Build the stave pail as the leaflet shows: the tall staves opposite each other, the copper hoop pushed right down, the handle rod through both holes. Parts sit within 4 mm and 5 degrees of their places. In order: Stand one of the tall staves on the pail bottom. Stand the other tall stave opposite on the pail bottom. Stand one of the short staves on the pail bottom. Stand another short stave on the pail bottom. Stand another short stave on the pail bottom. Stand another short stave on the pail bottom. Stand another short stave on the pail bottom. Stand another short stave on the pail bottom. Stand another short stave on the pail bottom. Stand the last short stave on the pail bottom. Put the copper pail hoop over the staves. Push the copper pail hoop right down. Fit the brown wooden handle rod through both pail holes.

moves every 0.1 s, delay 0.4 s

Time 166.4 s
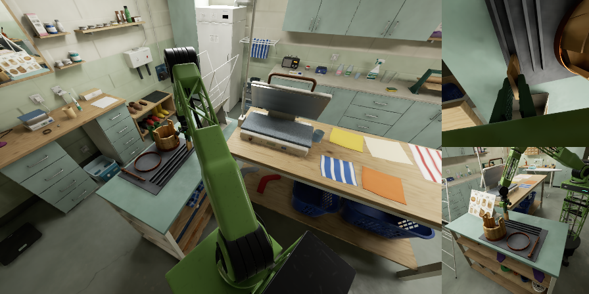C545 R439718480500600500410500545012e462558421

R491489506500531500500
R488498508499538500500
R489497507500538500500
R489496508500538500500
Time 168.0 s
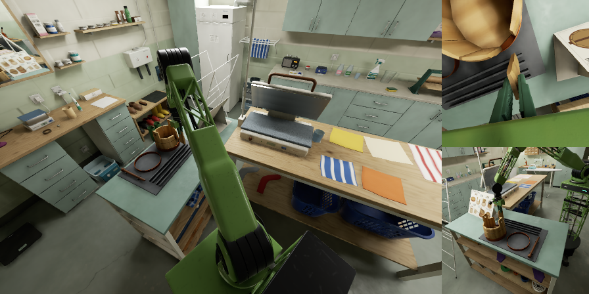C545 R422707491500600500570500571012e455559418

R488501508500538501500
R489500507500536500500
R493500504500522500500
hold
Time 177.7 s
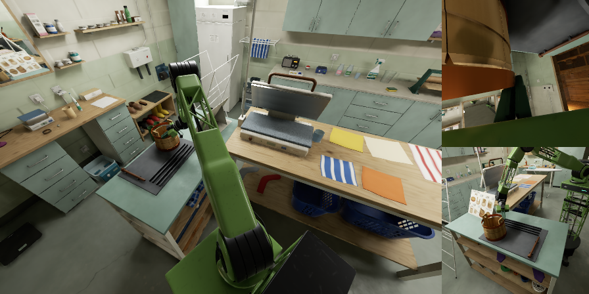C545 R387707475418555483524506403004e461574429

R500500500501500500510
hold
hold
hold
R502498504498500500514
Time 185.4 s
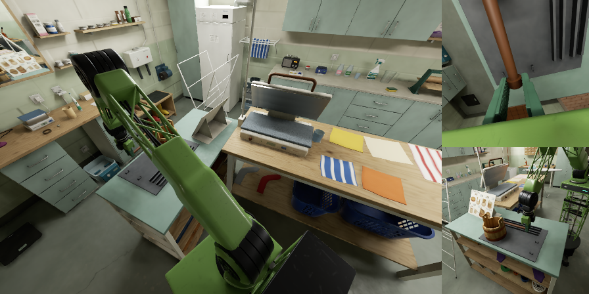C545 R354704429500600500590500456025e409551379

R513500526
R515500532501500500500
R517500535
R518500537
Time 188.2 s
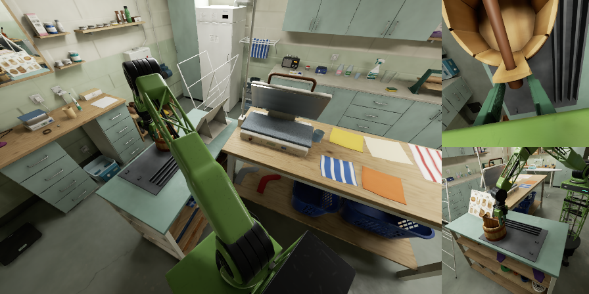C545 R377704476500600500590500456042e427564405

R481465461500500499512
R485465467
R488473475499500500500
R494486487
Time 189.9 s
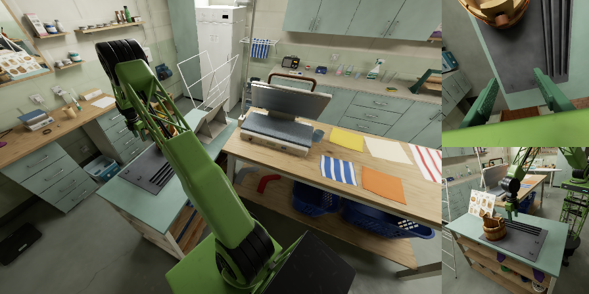C545 R366686454500600500590500456070e423546388

done
